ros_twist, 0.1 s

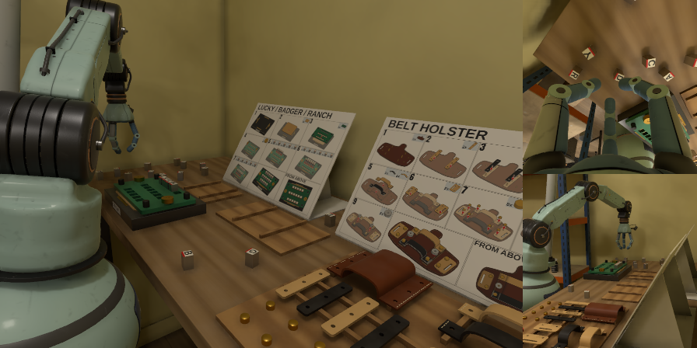R 216 608 110, 0 -1 -100, 35 -94 1, 31, tips 0 -23 147, 20 12 146, -20 12 146. Base. Camera -66 -531 337, 59 76 -27, 80 -60 3

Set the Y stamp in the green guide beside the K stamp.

twist: {linear: {x: -0.020, y: 0.155, z: -0.092}, angular: {x: 0.00, y: 0.01, z: -1.34}}
gripper: {position: 0.030}
thumb: {thumb_x: 0.000, thumb_y: 0.000, thumb_z: 0.000}
index: {index_x: 0.000, index_y: 0.000, index_z: 0.000}
middle: {middle_x: 0.000, middle_y: 0.000, middle_z: 0.000}
cmd_vel: {linear: {x: 0.000, y: 0.000}, angular: {z: 0.00}}
